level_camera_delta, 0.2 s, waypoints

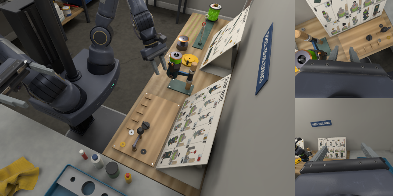R -298 388 336, 95 7 -29, -29 2 -96, 110. L 74 595 630, 37 85 -37, -80 8 -60, 35. Base. Camera 802, 1 79 61, 100 -2 0

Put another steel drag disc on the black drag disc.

R500500500 L479520465504518502500 B500500500
